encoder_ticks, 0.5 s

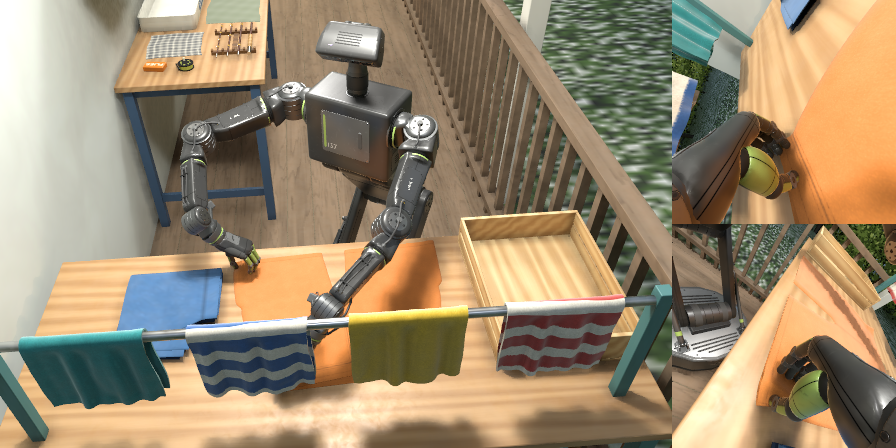R joints 80 39 -100 77 125 -71 -94, 460 -159 816, 0 1 -100, -51 86 1, 30, tips 15 24 125, 21 69 126, 4 69 125, -12 69 122, -27 71 109. L joints 71 13 -60 24 77 -46 -51, 728 192 818, 19 17 -97, -69 73 -1, 31, tips 15 -24 124, 21 -71 125, 4 -69 125, -12 -69 122, -28 -71 109. Torso joints 390. Base. Camera 1426 765 2119, -64 -39 -66, -50 87 -3
2957,2491,915,2921,3473,1243,974,30,15,24,125,21,69,126,4,69,125,-12,69,122,-27,71,109,2856,2193,1363,2325,2924,1525,1469,31,15,-24,124,21,-71,125,4,-69,125,-12,-69,122,-28,-71,109,390,0,0,2048

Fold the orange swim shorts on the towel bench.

2954,2491,914,2933,3468,1251,983,8,15,36,124,21,56,125,4,60,126,-12,59,122,-28,61,109,2845,2213,1358,2357,2916,1521,1486,16,15,-31,124,21,-62,126,4,-59,125,-12,-59,122,-28,-61,109,390,0,0,2048
